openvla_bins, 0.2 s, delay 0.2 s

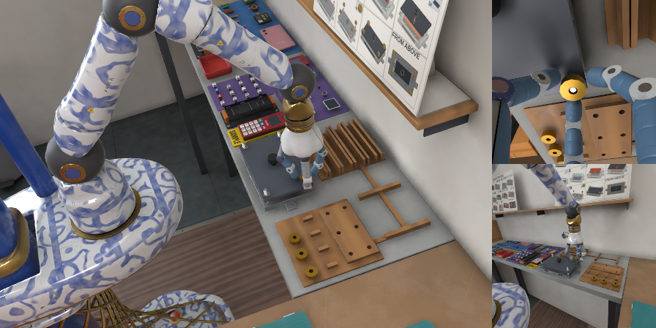R 133 26 1107, 15 72 68, 88 21 -42, 30, tips 0 -23 146, 20 11 147, -20 11 146. Base. Camera 1695, -17 -72 -68

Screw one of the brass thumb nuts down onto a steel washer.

128 128 128 114 65 68 56 128 128 128 128 128 128 128 128 128 128 128 128
